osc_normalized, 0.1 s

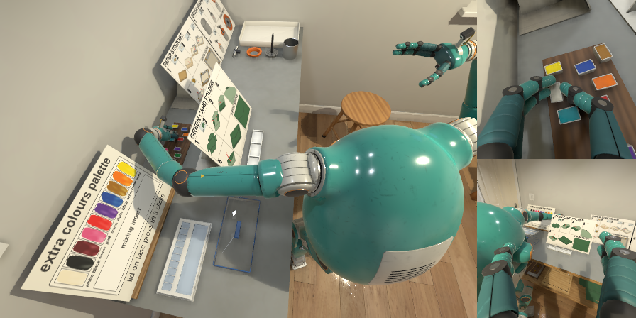R 293 -198 388, 3 99 -11, 99 -1 12, 126, tips 0 -75 146, 12 74 147, -12 74 147. L 541 648 26, 67 -25 -70, -55 -81 -23, 9, tips 0 13 144, 12 -9 144, -12 -16 146. Base. Camera -211 409 847, 54 -5 -84, -19 -98 -7

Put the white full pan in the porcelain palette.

[0.000, 0.000, 0.000, 0.000, 0.000, 0.000, -1.00, 0.000, 0.000, 0.000, 0.000, 0.000, 0.000, 0.000, 0.000, 0.000, 0.000, 0.000, 0.000, 0.000, 0.000, 0.000, 1.00, 0.000, 0.000, 0.000, 0.000, 0.000, 0.000, 0.000, 0.000, 0.000, 0.000, 0.000, 0.000]
